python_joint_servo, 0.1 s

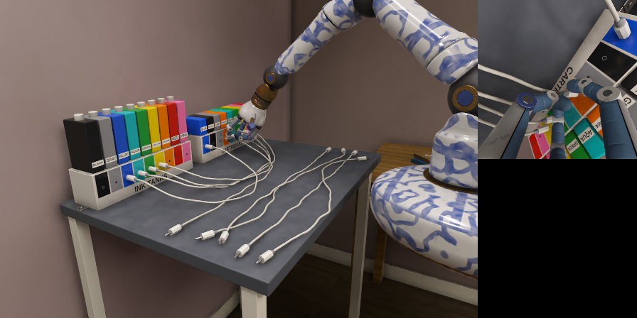R joints 27 47 22 89 -24 13 3, 713 -100 55, 57 3 -82, 82 4 57, 23, tips 0 12 126, 20 12 147, -20 12 146. Torso joints 536. Base. Camera 36 803 352, 57 -76 -31, -81 -59 -4
arm.servo_j([0.467, 0.817, 0.384, 1.560, -0.416, 0.229, 0.049])
arm.gripper.move(0.023)
arm.move_thumb(0.000, 0.012, 0.126)
arm.move_index(0.020, 0.012, 0.147)
arm.move_middle(-0.020, 0.012, 0.146)
torso.move(0.536)
base.move(0.000, 0.000, 0.000)

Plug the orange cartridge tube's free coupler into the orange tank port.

arm.servo_j([0.474, 0.775, 0.392, 1.611, -0.412, 0.221, 0.050])
arm.gripper.move(0.022)
arm.move_index(0.020, 0.011, 0.147)
